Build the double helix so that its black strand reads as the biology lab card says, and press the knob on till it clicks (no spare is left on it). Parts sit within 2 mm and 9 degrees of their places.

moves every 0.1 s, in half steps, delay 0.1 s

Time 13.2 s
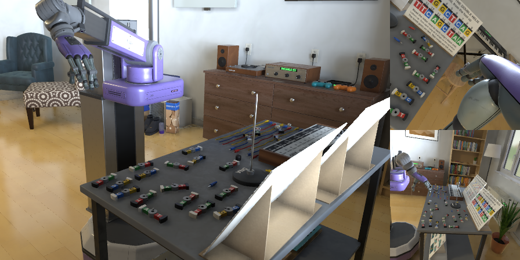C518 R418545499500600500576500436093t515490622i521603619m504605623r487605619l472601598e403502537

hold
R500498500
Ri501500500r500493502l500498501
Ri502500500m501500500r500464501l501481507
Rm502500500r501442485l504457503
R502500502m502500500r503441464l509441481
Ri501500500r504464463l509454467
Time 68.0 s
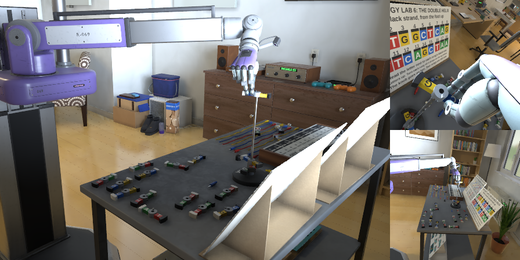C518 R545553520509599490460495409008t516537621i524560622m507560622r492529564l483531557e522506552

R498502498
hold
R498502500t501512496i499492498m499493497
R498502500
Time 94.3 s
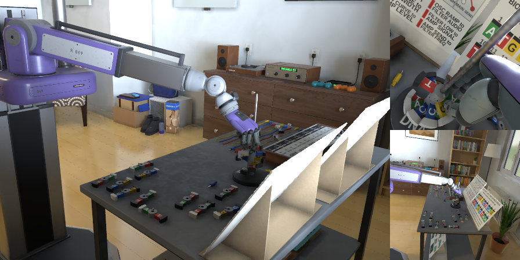C518 R546600513510599506575496434008t515537622i523562622m506560622r492529564l483531557e493546531

hold
hold
hold
Rt500505499i500499500m499496499
Rt500501500i500501500m500500501r500500501
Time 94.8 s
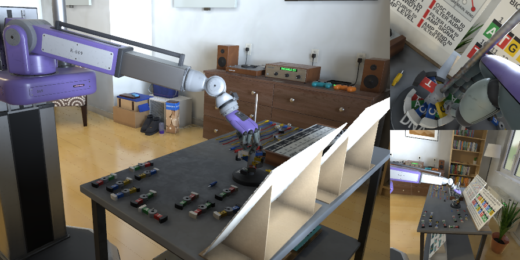C518 R546600513510599506576496435009t515537622i523563622m507560622r492529564l483531557e493546531

R498496500t500499500m500501500r500500499
Ri500501500r500500499
R498496500t500499499i500501500m500501499r500500499
R498494498i500501500
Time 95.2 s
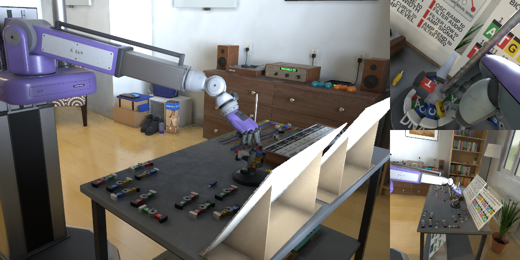C518 R546600513510599506576496435012t515536622i523564622m507562623r493529564l483531557e493546531

R496488498t500495500i500505500m500505500r500500501l500500501
R496480496t500489500i500510500m500508500r500500505l499501504
R490472492t500489500i500511500m500508500r499501510l500500506
R482470482t500492500i500507501l500500509
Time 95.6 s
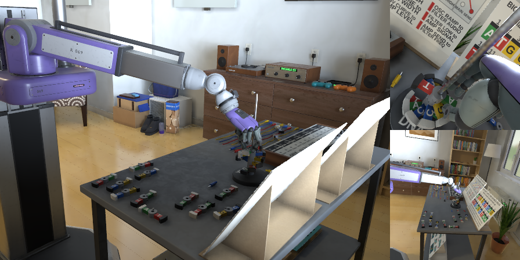C518 R546597513510599506576496435027t515528622i523572622m507569623r493529568l482532559e493544531

R462478458500504500500i500502500r499502507l500501507
R446490432i500499500l500501506
R428500410500506500500i500498500r500501503l500500504
R418506396500506500500i500498500l500500503
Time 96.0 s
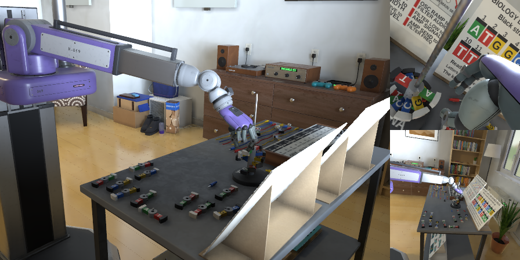C518 R538594503510599506575496434036t515523622i523575623m507572623r491531577l482532568e487541525

R414508392500508502500i500498500
R414510392500506502500
R412510394500506502500
R412512392500506500500
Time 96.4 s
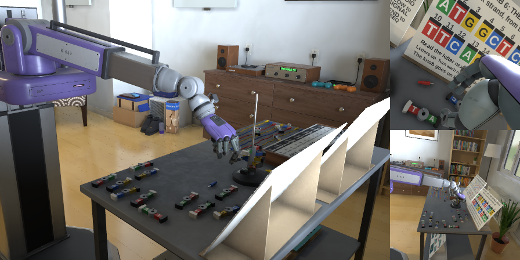C518 R522596482510599506572497430035t515523622i523573623m507572623r492531578l482532570e474542509

R412512392500508500500
R414514392
R412514392500506502500
R412514392500506502500
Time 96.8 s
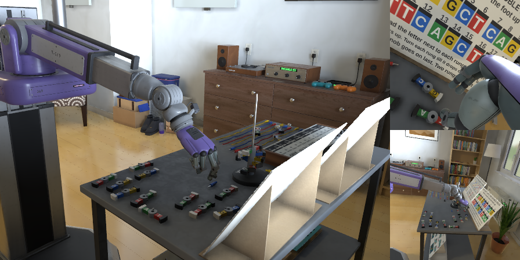C518 R506599461510599506569497428035t515523622i523573623m507572623r492531578l482532570e460544492

R412514394500508502500
R412516394
R412516394500506502500
R412514392500506502500
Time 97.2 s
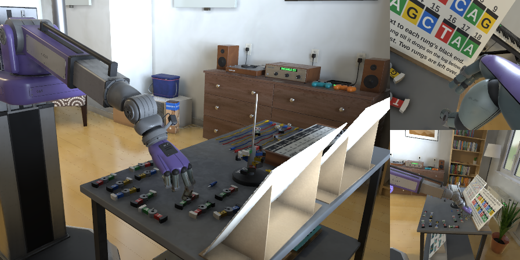C518 R489602440510599506566499425035t515523622i523573623m507572623r492531578l482532570e447547475

R414514394500508500500
R414514394498506500500
R412516392498506502500
R412516392500506502500
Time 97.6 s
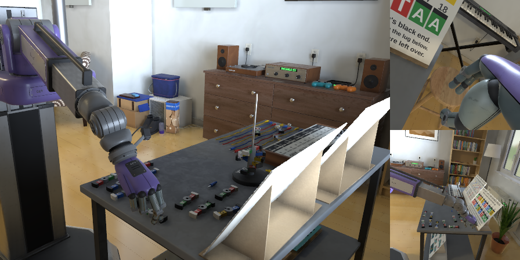C518 R473606419510599506563499422035t515523622i523573623m507572623r492531578l482532570e435550457

R412516394500506502500
R412514394500506500500
R412514394500508500500
R414514394
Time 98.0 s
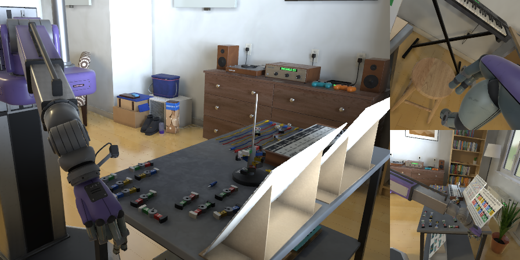C518 R456609397509599507560500420035t515523622i523573623m507572623r492531578l482532570e422553438

R416514398498506502500
R420512404498506502500
R434510420
R448508438500504500500
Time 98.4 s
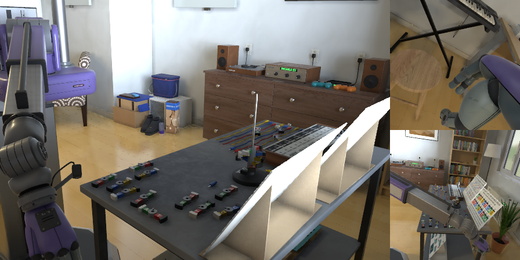C518 R441612377509599506557500418035t515523622i523573623m507572623r492531578l482532570e410556420

R472504468
R488500488
hold
hold
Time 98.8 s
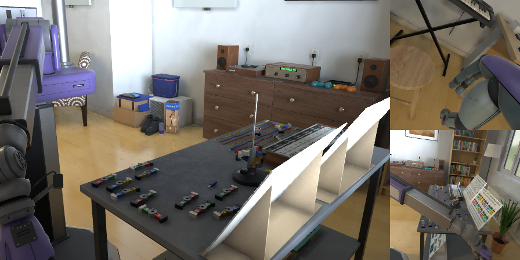C518 R436613371509599506556500417035t515523622i523573623m507572623r492531578l482532570e405557412

hold
hold
hold
R502498504
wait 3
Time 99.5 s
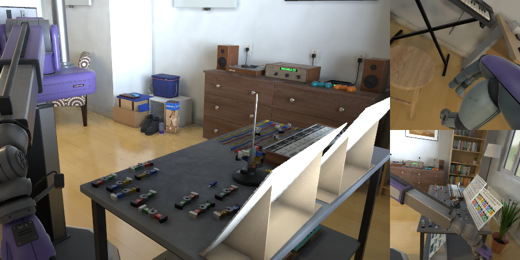C518 R436613371509599506556500417035t515523622i523573623m507572623r492531578l482532570e405557412

hold
B500504500
B501512500
B501521500
B502529500
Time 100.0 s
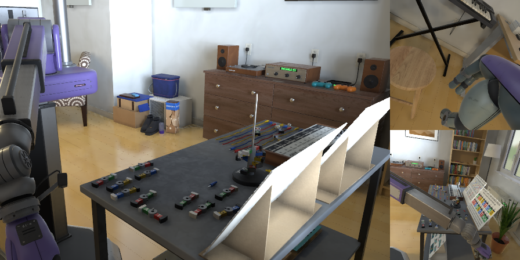C518 R438613373509599506556500417035t515523622i523573623m507572623r492531578l482532570e407557414

B502537501
B503545501
B503552500
B503557500
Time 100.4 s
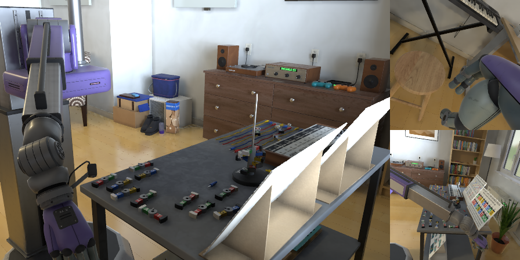C518 R450613386509599506556500417035t515523622i523573623m507572623r492531578l482532570e418557425

R500496502 B503561501
B504565501
B504569501
B504571501
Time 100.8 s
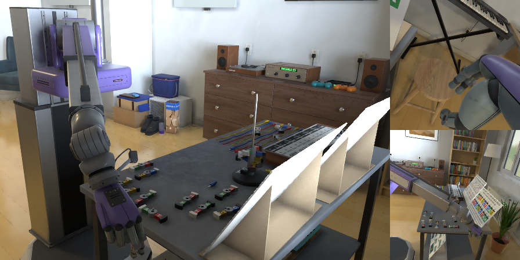C518 R469613406509599506556500417035t515523622i523573623m507572623r492531578l482532570e436557444

B504571501
B504571501
B504568501
B504566501
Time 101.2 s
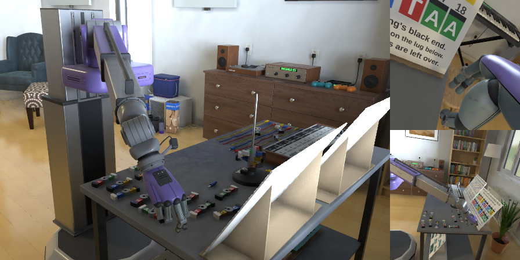C518 R492613428509599506556500417035t515523622i523573623m507572623r492531578l482532570e458557466

B504562500
B503557500
B503550501
B503544501
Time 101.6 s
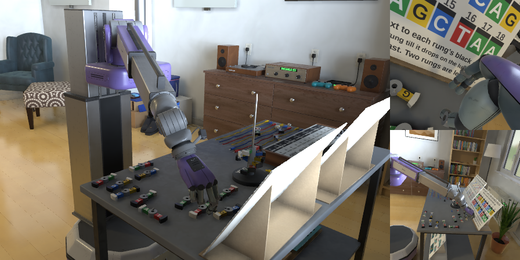C518 R510613447509599506556500417035t515523622i523573623m507572623r492531578l482532570e476557486

B502537500
B501529500
B501521500
B501512500
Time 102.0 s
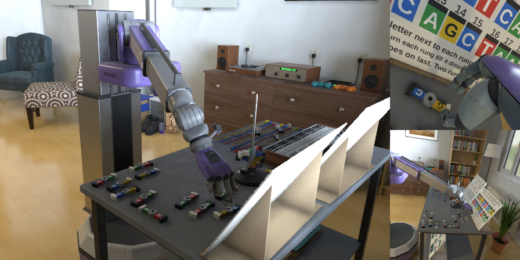C518 R520613458509599506556500417035t515523622i523573623m507572623r492531578l482532570e488557498

hold
R498500500500500500500
hold
hold
